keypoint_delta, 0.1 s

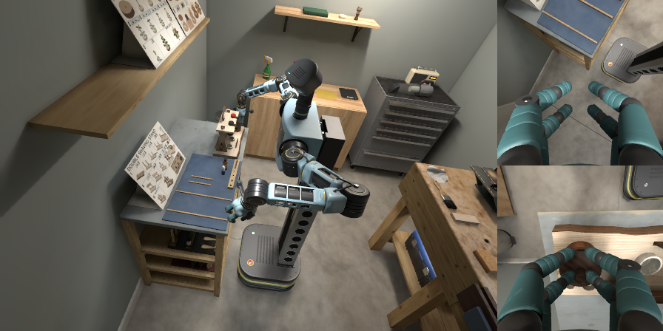R 46 1068 1622, -1 100 1, -12 1 -99, 12, tips 18 -15 131, 19 14 131, -19 14 131, -19 -14 131. L 43 815 610, -22 93 28, 91 9 40, 21, tips 19 18 131, 19 -19 131, -19 -19 131, -19 18 131. Base. Camera 1155, 7 67 74, 99 -11 0

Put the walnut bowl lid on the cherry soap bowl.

R499500500501499504500499495t500500500i500500500m500490497r500511495 L500500500504500502496499499t500500500i500500500m500500500r500500500 B500500500
